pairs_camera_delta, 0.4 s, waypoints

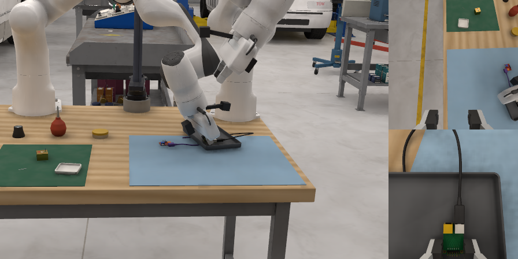R 39 27 1706, 35 83 44, 38 30 -88, 24. L 63 -133 1360, -57 80 21, -8 -31 95, 36. Camera 1425, 4 -95 -30

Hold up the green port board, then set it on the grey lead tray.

R: position x=+0 y=-1 z=+0 grip=+12 | L: position x=+0 y=+0 z=+0
